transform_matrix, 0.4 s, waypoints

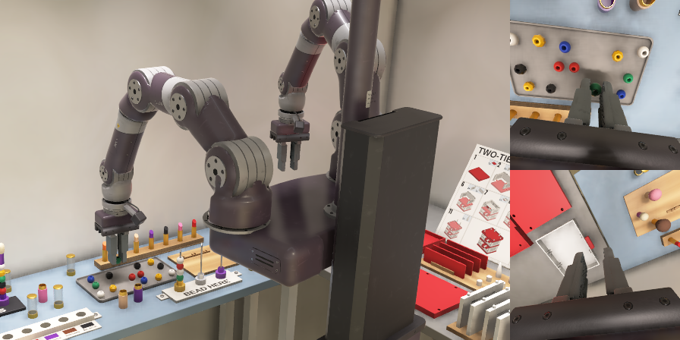R 386 -337 241, -1 0 -100, 41 91 0, 26. L 505 141 73, 0 0 -100, 20 98 0, 16. Base. Camera -883 1168 902, 64 -69 -33, -72 -69 5
right matrix: -0.912 0.410 -0.006 0.386 0.410 0.912 0.003 -0.337 0.007 0.000 -1.000 0.241; gripper: 0.026
left matrix: -0.979 0.205 0.005 0.505 0.204 0.979 -0.003 0.141 -0.005 -0.002 -1.000 0.073; gripper: 0.016
base: 0.000 0.000 0.000

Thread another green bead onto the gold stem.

right matrix: -0.912 0.411 -0.006 0.385 0.410 0.912 0.003 -0.338 0.006 0.001 -1.000 0.241
left matrix: -0.976 0.217 -0.007 0.464 0.217 0.976 -0.001 0.115 0.007 -0.002 -1.000 0.151; gripper: 0.010
